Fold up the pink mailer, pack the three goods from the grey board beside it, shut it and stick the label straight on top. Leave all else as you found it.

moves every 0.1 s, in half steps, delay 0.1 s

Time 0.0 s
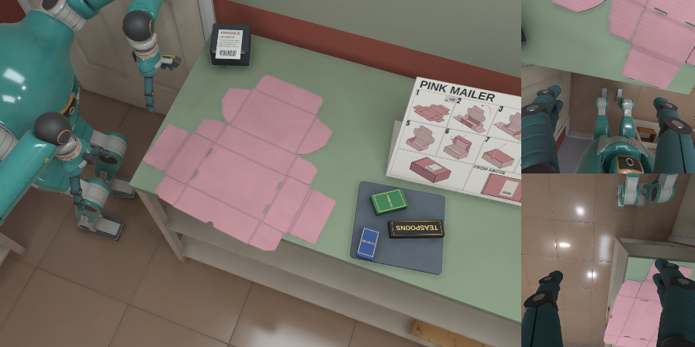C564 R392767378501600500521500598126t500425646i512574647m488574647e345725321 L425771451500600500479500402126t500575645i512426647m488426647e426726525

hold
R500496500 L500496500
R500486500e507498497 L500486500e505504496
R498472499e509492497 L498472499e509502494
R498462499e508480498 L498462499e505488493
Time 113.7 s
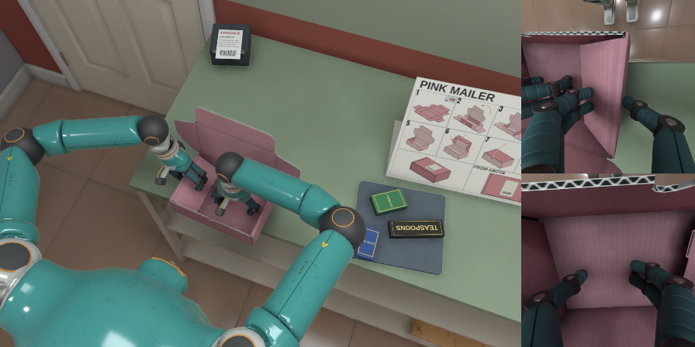C564 R479802373499600501409499540060t500462645i512539646m488538646e540727330 L451791387522597491412524541040t500529645i512473646m488472646e362736382

L494534505515500532500m500498500
L486536510511500527500t500497499i500501500m500499500
L486532510506500516500t500495499i500503500m500502500
L493524507t500495499i500504500m500503500
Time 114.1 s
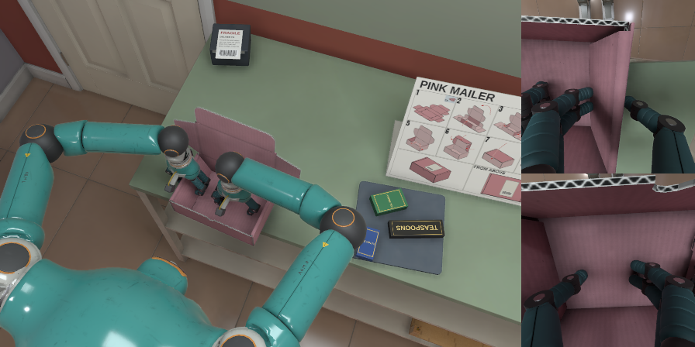C564 R479802373499600501409499540060t500462645i512539646m488538646e540727330 L449798388501600500409501542038t500528645i512473646m488472646e373736384

L497518505t500496499i500503500m500504500
L498516503t500495499i500504500m500504500
Lt500495499i500504500m500504500
Lt500496499i500504500m500504499
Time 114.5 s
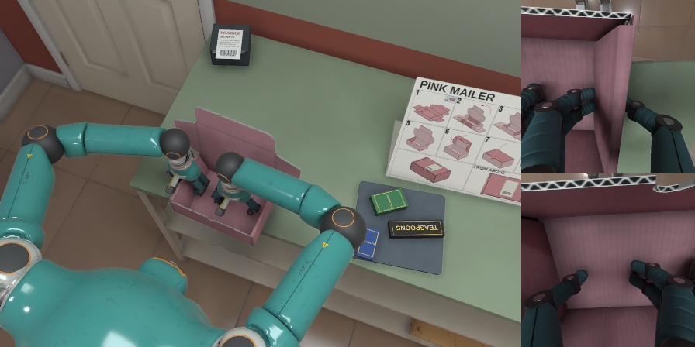C564 R479802373499600501409499540060t500462645i512539646m488538646e540727330 L449799388502600500409502542030t500523644i512476645m488476646e373736384

Lt500497499i500504500m500504499
Lt500497499i500504500
Lt500496499i500505500m500504499
Lm500505500
Lt500495499i500506500
Lt500494498i500507499m500506499
Lm500507498
Lt500493498i500508499m500508498
Lt500492497
Lt500491497i500509498m500508498
Lm500509498
Lt500490497i500510498m500510498
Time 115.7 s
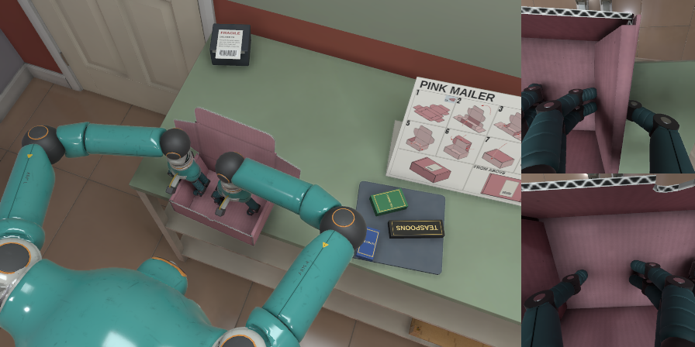C564 R479802373499600501409499540060t500462645i512539646m488538646e540727330 L449799388502600500409502542024t500519643i512478645m488478645e373737384

Lt500489496i500511498
Lt500488495m500511497
Li500512497
Lt500487495m500512497
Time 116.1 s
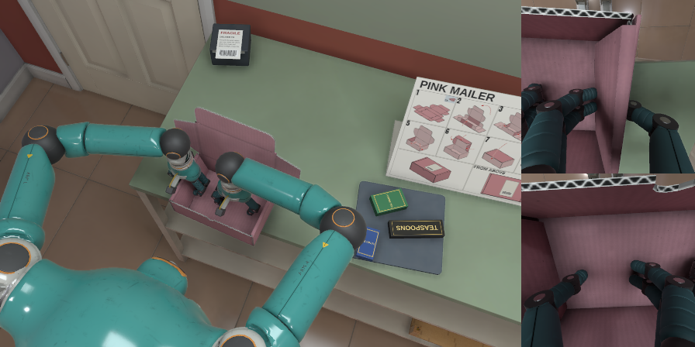C564 R479802373499600501409499540060t500462645i512539646m488538646e540727330 L449799388502600500409502542024t500519643i512478645m488478645e373737384

Lt500486495i500512497
Lt500486494i500513497m500512496
hold
Lt500484493i500514496m500514496
hold
Lt500483492i500515495m500514495
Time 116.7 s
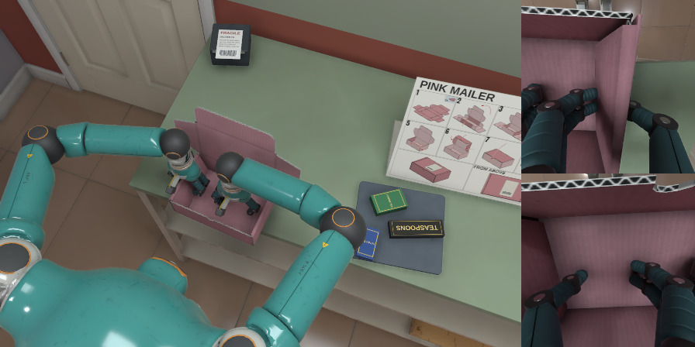C564 R479802373499600501409499540060t500462645i512539646m488538646e540727330 L449799388502600500409502542022t500518643i512479644m488479645e373737384

hold
Lt500481491i500516495m500516495
hold
hold
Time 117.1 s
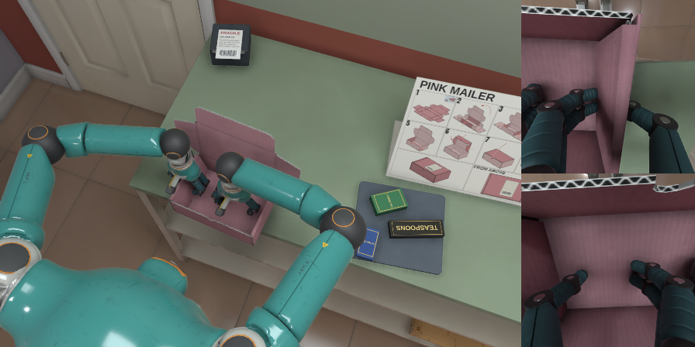C564 R479802373499600501409499540060t500462645i512539646m488538646e540727330 L449799388502600500409502542021t500518643i512480644m488479645e373737384

Lt500480490i500517495m500517494
Lt500484493i500513496m500513496
Lt500494498i500505499m500505499
Lt500501500i500499500m500499500
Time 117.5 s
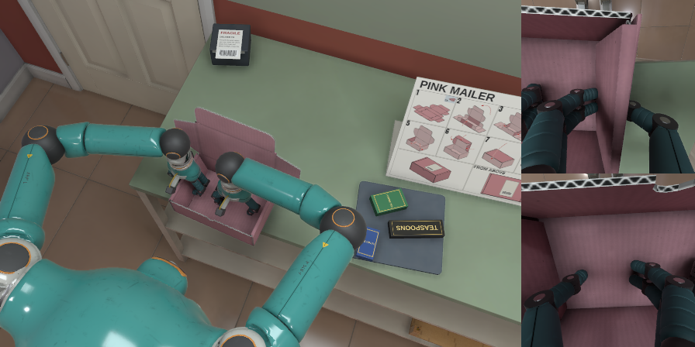C564 R479802373499600501409499540060t500462645i512539646m488538646e540727330 L449799388502600500409502542021t500518643i512480644m488480645e373737384

Lt500502500i500498500m500498500
Lt500503500i500497500m500497500
Lt500504500i500496500m500496500
Lt500508501i500493502m500494501
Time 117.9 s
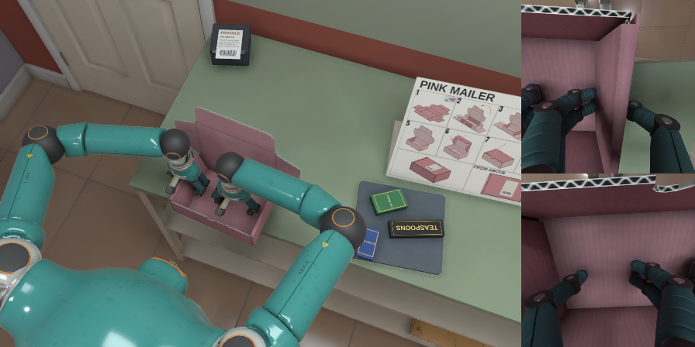C564 R479802373499600501409499540060t500462645i512539646m488538646e540727330 L449800388501600500409501542027t500521643i512477644m488476644e373737384

Lt500508502i500491503m500492502
Lt500507502i500491503m500492502
Li500495502m500494502
Li500500501
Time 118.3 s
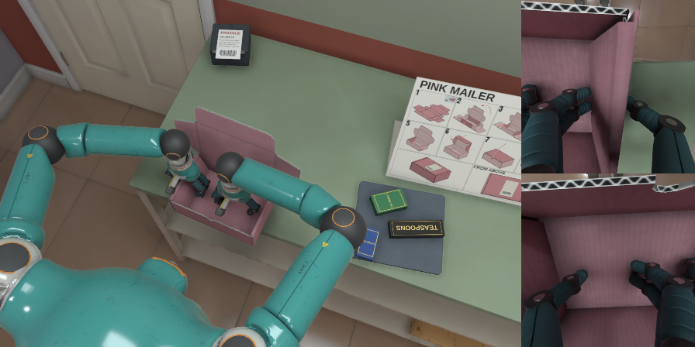C564 R479802373499600501409499540060t500462645i512539646m488538646e540727330 L448800388501600500409501542044t500529645i512467647m488468646e373737384

hold
Lt500501500i500502499
Lm500502500
Li500502499
L501506503i500503500m500503500
Lt500496500i500501500m500505499
Li500499500m500506499
Lt500496500i500499500m500501500
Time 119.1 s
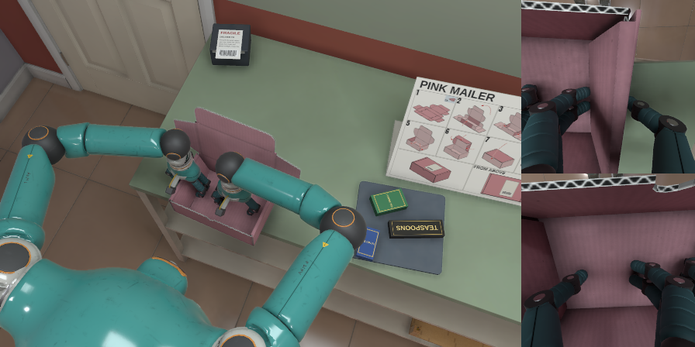C564 R479802373499600501409499540060t500462645i512539646m488538646e540727330 L448800388501600500409501542046t500530645i512468647m488467647e373737384

Lt500496500
Lt500496500
Lt500496500
Lt500496500
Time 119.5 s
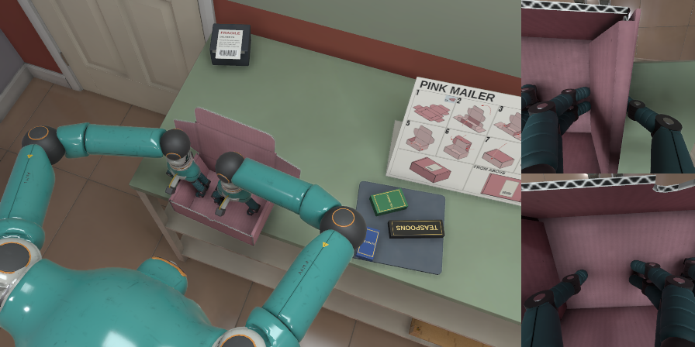C564 R479802373499600501409499540060t500462645i512539646m488538646e540727330 L448801388501600500409501542040t500525645i512467646m488468647e373737384

Lt500496500
Lt500496500
Lt500496500
Lt500496500
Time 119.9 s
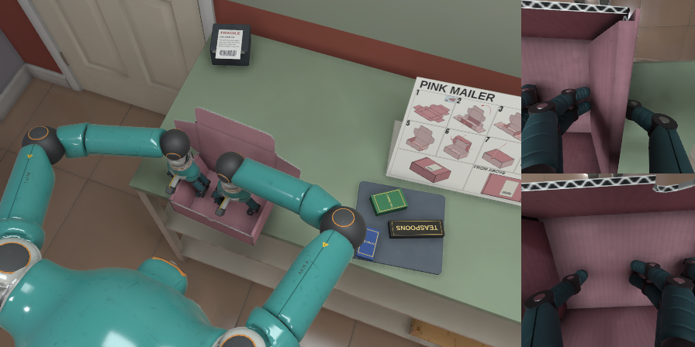C564 R479802373499600501409499540060t500462645i512539646m488538646e540727330 L448801388501600500409501542035t500520645i512467646m488468647e373737384

Lt500496500
Lt500496500
Lt500495498i500505499m500505499
Lt500483492i500516497m500516497
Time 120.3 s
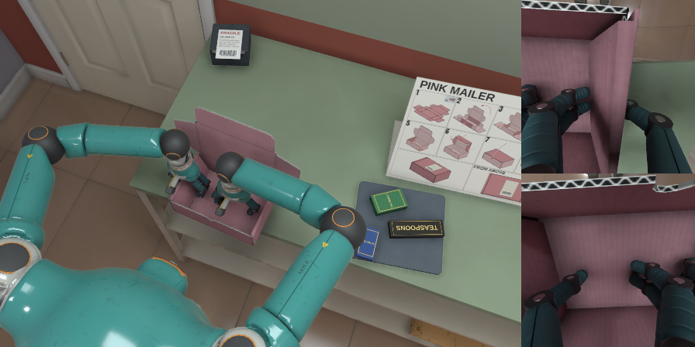C564 R479802373499600501409499540060t500462645i512539646m488538646e540727330 L448801388501600500409501542031t500516645i512467646m488467647e373737384

Lt500473484i500526493m500526492
L502504501t500471482i500525492m500526492
Lt500470482i500524492m500525492
Lt500471483i500519494m500521494
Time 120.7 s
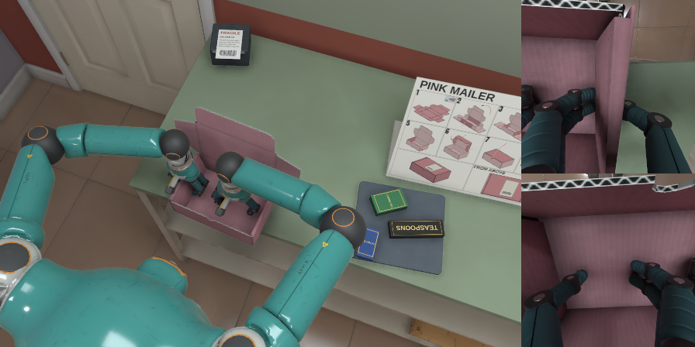C564 R479802373499600501409499540060t500462645i512539646m488538646e540727330 L447801388500600500409500541015t500511643i512479644m488479644e373737384

L508498498500500500500t500472484m500516495
Lt500474485i500511497
Lm500512496
Lm500513496
L515498496m500513495
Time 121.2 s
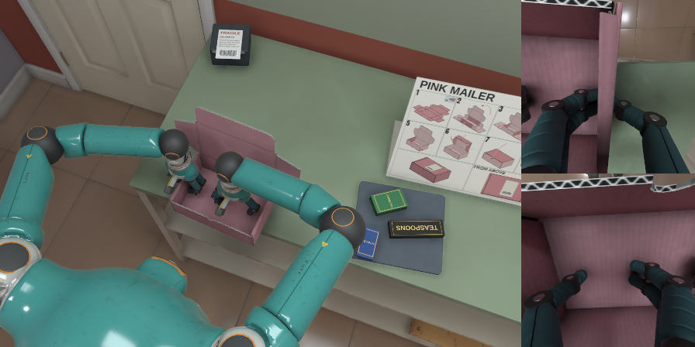C564 R479802373499600501409499540060t500461645i512538646m488537646e540727330 L446801389499600501409499541003t500506642i512485643m488485643e372737384

hold
Lt500480488i500509496m500510496
Lt500493497i500503499m500503499
Lt500501500i500499500m500499500
Lt500502500i500498500m500498500
Lt500501499i500496500m500496500
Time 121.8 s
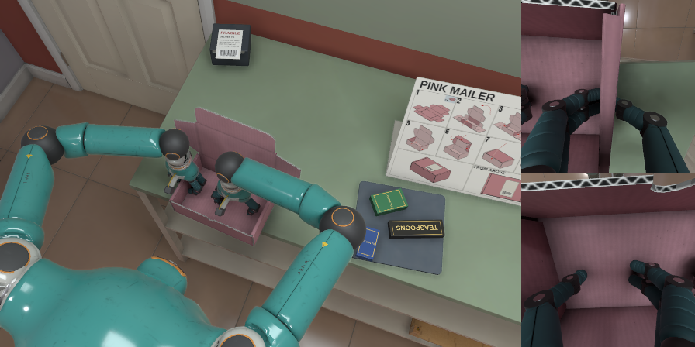C564 R479802373499600501409499540060t500461645i512539646m488537646e540727330 L447801389499600501409499541006t500509644i512485644m488485644e373737384

Lt500500498i500495500m500495500
Lt500509500i500494502m500494502
Lt500511501i500496502m500497502
L504498501t500512501i500498502m500498502
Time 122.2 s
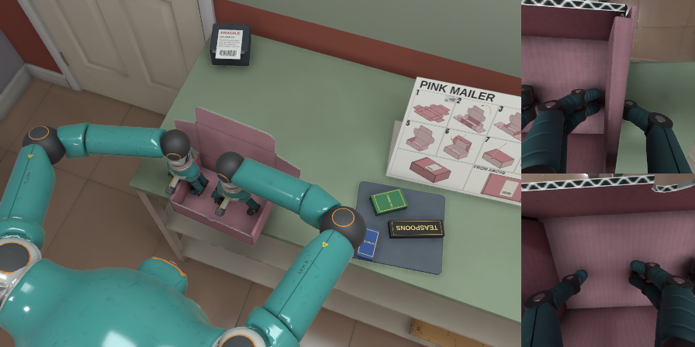C564 R479802373499600501409499540060t500462645i512539646m488537646e540727330 L448801388500600500409500541017t500515644i512480644m488480644e373737384

L502484501t500506501i500499502m500498502
L501468503t500501501i500499501
L499448504
L501432503t500497500i500502500m500502500
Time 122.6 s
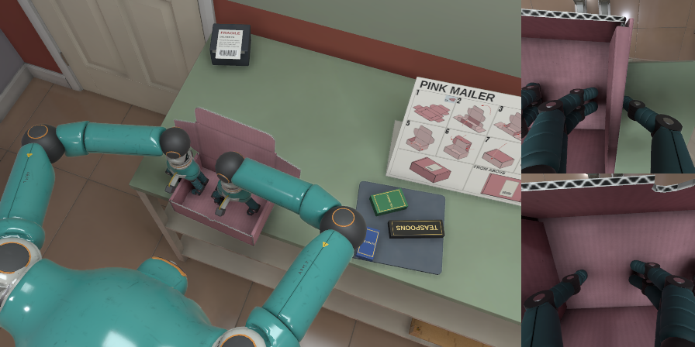C564 R479802373499600501409499540060t500462645i512539646m488538646e540727330 L448797388500600500409500541030t500525645i512478646m488478647e373735385

L498424503m500503499
L494432505t500491497i500508498m500508498
L483458510t500498500i500502500m500502500
L474486514t500493498i500505499m500505499e476482500
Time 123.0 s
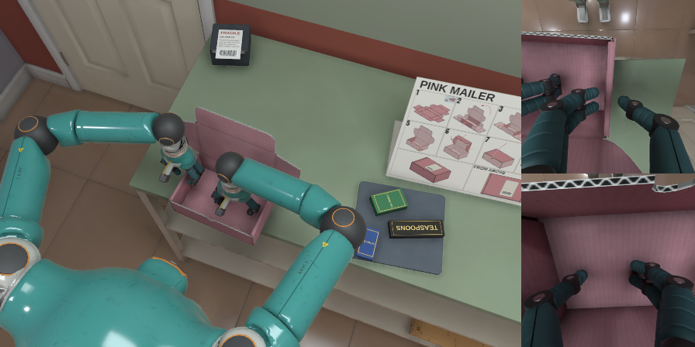C564 R479802373499600501409499540060t500462645i512539646m488538646e540727330 L447782388500600501409500542023t500521645i512481646m488481646e372728386

L480500511t500503502i500497501m500497501
L494502505
Li500497501m500497501
hold
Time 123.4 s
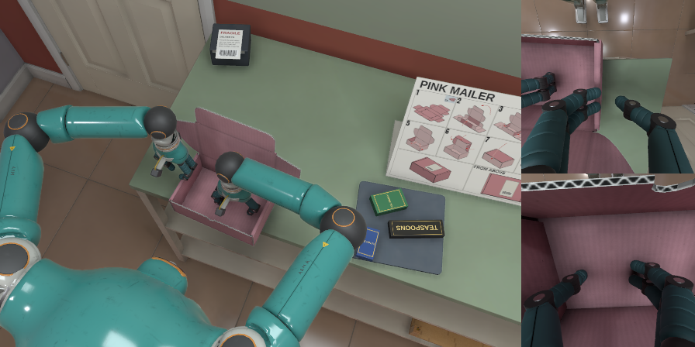C564 R479802373499600501409499540060t500462645i512539646m488537646e540728330 L443780390500600500409500542021t500520645i512481646m488481646e369725386

hold
L502510501
L503518502500502500500
L503520502
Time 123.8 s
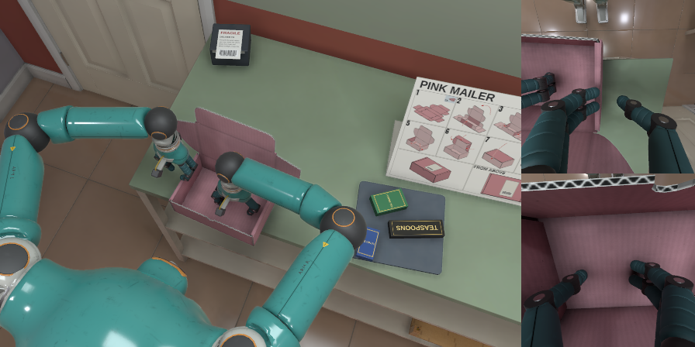C564 R479802373499600501409499540060t500462645i512539646m488537646e540728330 L443781390500600500409500542024t500521646i512480647m488480647e369726386

L501518503
L498524503
L498530503i500498501m500498501
L497532505i500497502m500497502
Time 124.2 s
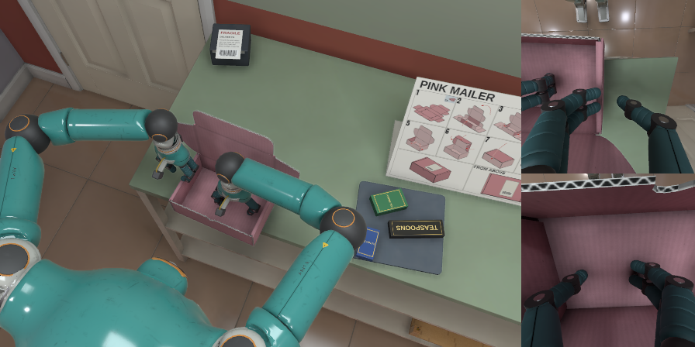C564 R479802373499600501409499540060t500462645i512539646m488538646e540728330 L444782390502600501410501543021t500521646i512482645m488482645e369727385

L495532504
L494532505i500495503m500494503
Li500494504m500493504
Li500493504m500492504
Li500492505m500491505
Li500491505
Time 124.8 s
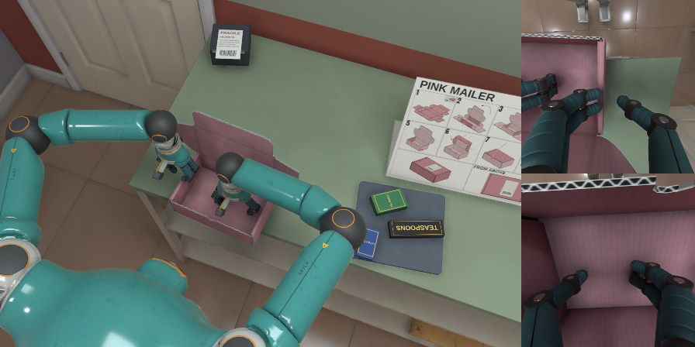C564 R479802373499600501409499540060t500462645i512539646m488538646e540728330 L445783390503600500410502543020t500521646i512483644m488484644e368727385

Lm500490505
L494530505i500490506m500489505
L494518505i500489505m500489505
R504522498t500499500m500500501 L493502507499498504500i500489506m500488505
R501504498t500491502i500507502m500508502 L488488514497498498500
R500488500t500477503i500522503m500523503 L485476521492500490500
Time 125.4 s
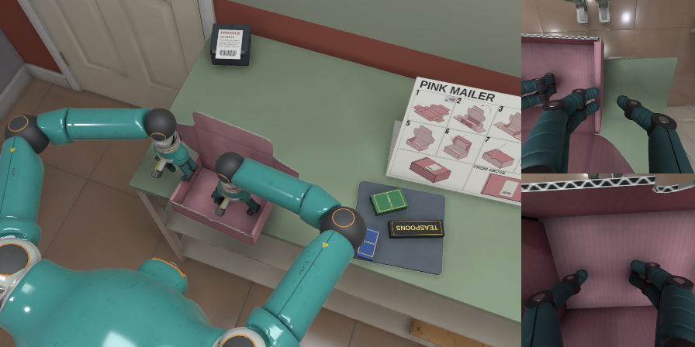C564 R479802373499600501409499540060t500461645i512539646m488537646e540728331 L443782391502600499409502542028t500521646i512476649m488475649e366727385

R499486509504498498500t500471501i500527501m500529501 L479472527490500483500i500503498m500504498
R502492516509496497500t500474498i500523498m500524498 L475482526487498479500i500507496m500507497
R505502518509496497500t500486497i500515497m500515497 L474492528487498479500m500507497
R507504522509496497500t500493498 L475492529487498479500
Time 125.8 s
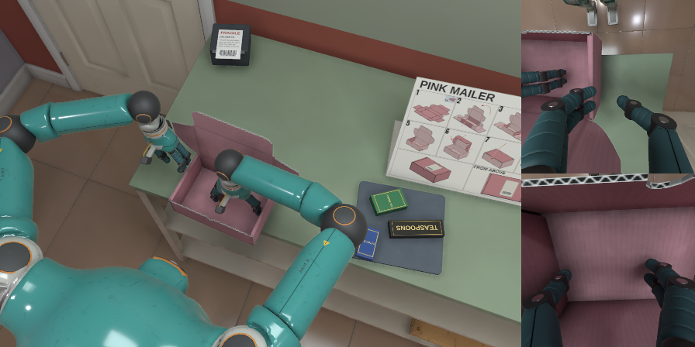C564 R479800375501600504408499539114t500433647i512564648m488564648e540726331 L440777395513599492410515541028t500521646i512476649m488476648e359726384

R507504522512496496500e497492501 L478492529485498480500i500501499
R506504519512498496500i500501500 L476492528485500480500
R506502519511498498500m500501500 L476494528487500479500m500501500
R506506519509496497500 L476496528486498478500
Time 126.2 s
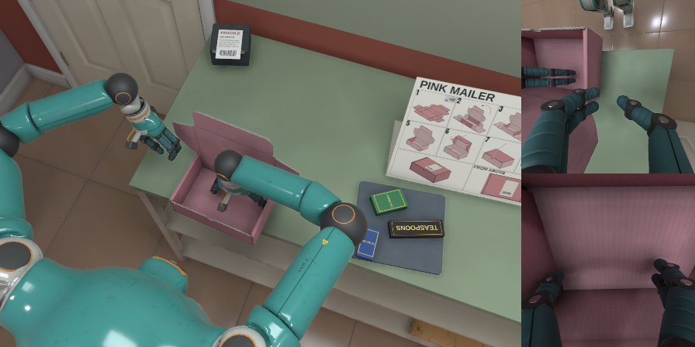C564 R481800380503599513407498537126t500427645i512572646m488571646e540725331 L435773402529594483414533538024t500521646i512480647m488479647e350726380

R507504522509496497500 L480494533486498478500
R505506521511496498500 L487496537487498479500
R506510516508498498500 L501500544487500479500
R505514511506498499500 L514504553486500481500
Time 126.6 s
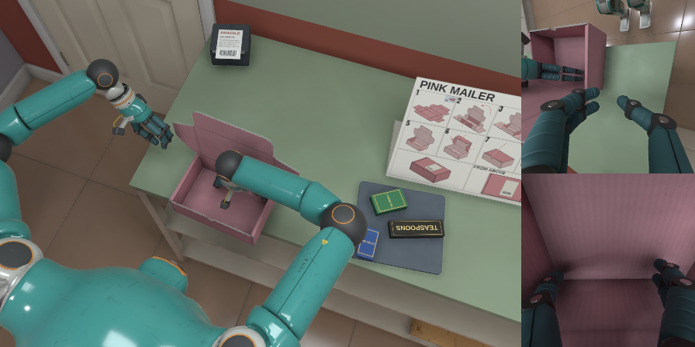C564 R482800385505598521406497534126t500426645i512572647m488572646e540725331 L431771410546585473421552532024t500521646i512480646m488480647e348730379

R503514507506498499500 L526506561486498481500
R501514503 L533508561487498479500
R500516500 L542508545490498483500
R501516498t500501500 L549506524493498488500
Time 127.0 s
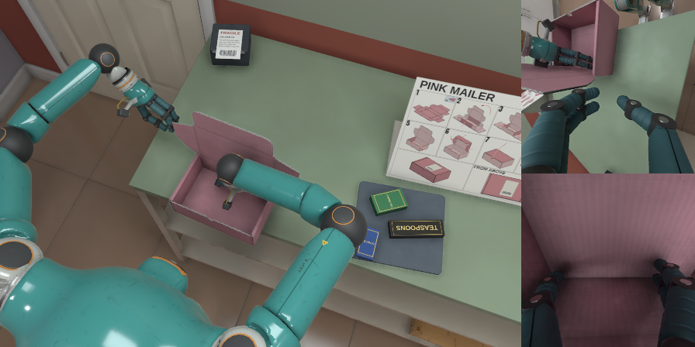C564 R483802386505597525406497533126t500425645i512572647m488572646e540726331 L437772423558574465430567526024t500521646i512480646m488480647e362735383

R501520498t500502501 L545506504497500493500
R501522498 L533506491e511500502
Rt500503501 L517504492e499498502
Rt500504501
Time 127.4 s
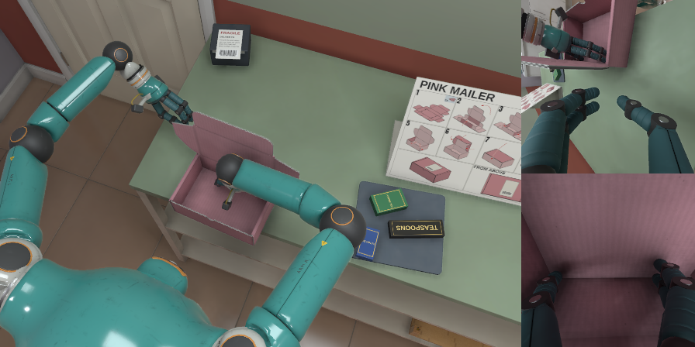C564 R483802387505597525406497533126t500425645i512572646m488572646e540727331 L446772423561570464433571524024t500521646i512480646m488480647e367735384

hold
Rt500505502
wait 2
Rt500506502
L501500503
Rt500506503
Rt500506503i500500501
Rt500507503
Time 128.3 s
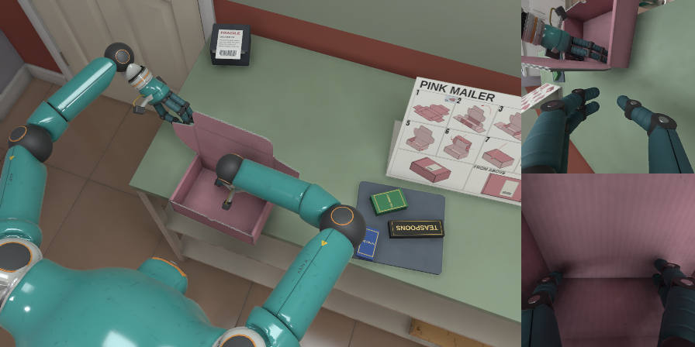C564 R483802386505597525406497533126t500425645i512572646m488572646e540727331 L446772423561570464433570524024t500521646i512480646m488480647e366735384

hold
L498500496
Rt500507502 L492500483504498498500
Ri500499500 L482500466508498496500
L472502452508498496500
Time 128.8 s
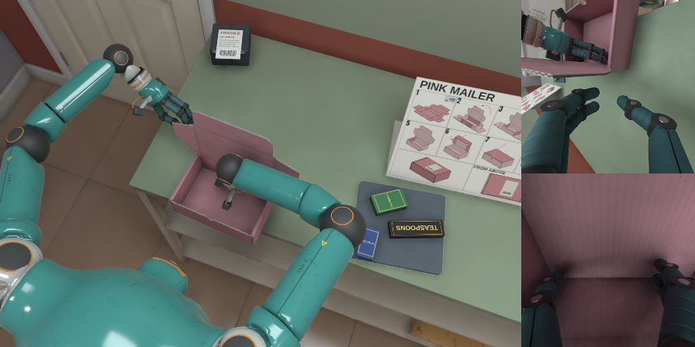C564 R483802386506597525406497533126t500426645i512573647m488572646e540727331 L445772421562571465433570525024t500521646i512480646m488480647e363736383

Rt500508502 L472504442507500497500
Rt500508503 L477506438504500498500
L491508438505500496500i500501500
Ri500498501 L508508435508502496500e459498479
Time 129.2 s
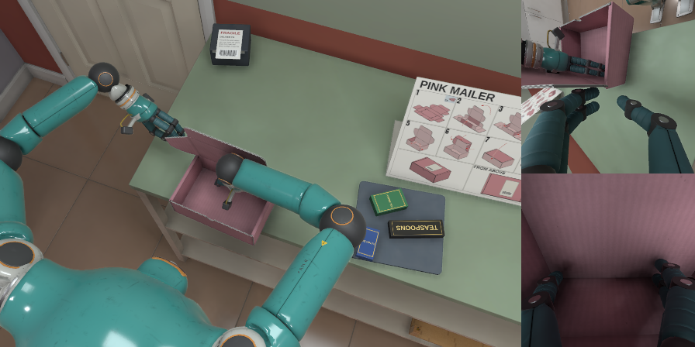C564 R483802386506597524406497533126t500426645i512573646m488572646e540727331 L440772409564571470435570528024t500521646i512480646m488480647e347738377

Rt500509503 L528508441511502495500
Ri500498501 L544504453514502493500
L556500468518502491500i500498501
R501522498499500502500i500497501 L565496483521500490500
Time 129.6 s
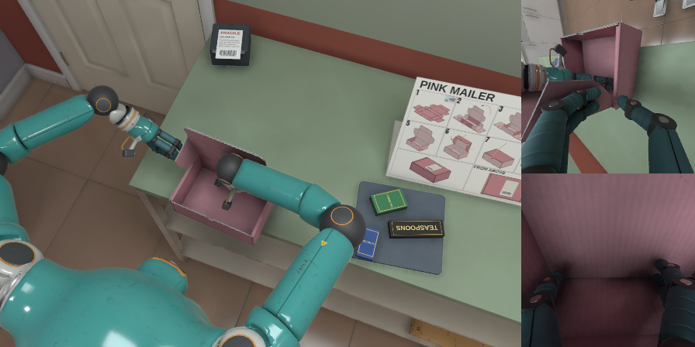C564 R483802386506597524406497533126t500426645i512573646m488572646e540727331 L444773396567571476438570534023t500521646i512482646m488481647e341738373

Rt500510503 L569496498521500490500
L568500515520500492500m500495501
L555502525518500491500
L539502531517500492500m500494502
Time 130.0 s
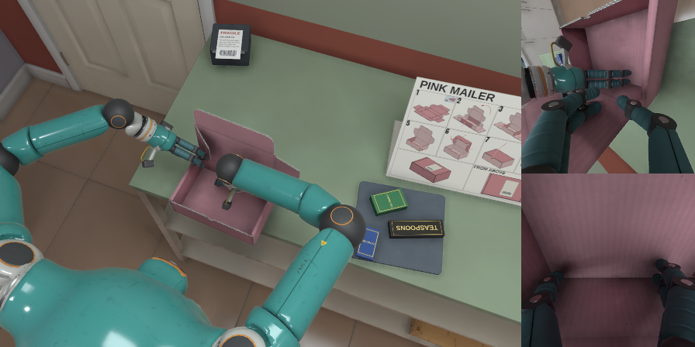C564 R483802386506597524406498533126t500426645i512574646m488572646e540727331 L458773395571569487443568545022t500521646i512480647m488483646e347741376

Ri500495502 L523502530516500494500
L515502525513500495500
L509502518508500496500m500501500
Ri500494502 Lm500502499
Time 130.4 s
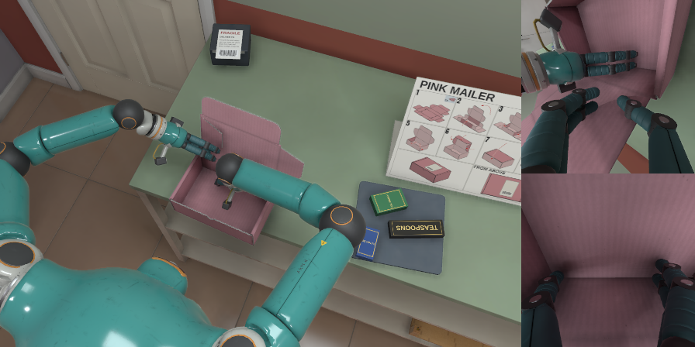C564 R483802387506597525406497533126t500427645i512574646m488572646e540727331 L464773400575566494446565553025t500522646i512480647m488478648e351743377

R498524496
Rt500510504i500493503 Lt500499499
hold
hold
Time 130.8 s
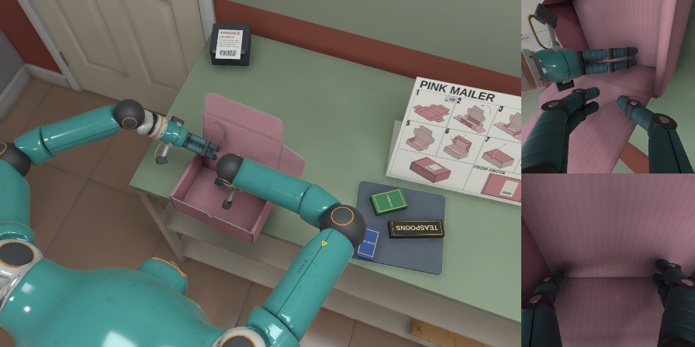C564 R483802387506597525406497534126t500426645i512573646m488572646e540727331 L465773401575566495446565554024t500521646i512480647m488480647e351743377

hold
L495500494494500501500
Ri500493503 L481498482487500505500t500501501e485486497
R499518497t500511503i500493502 L458500474479500510500e471480493
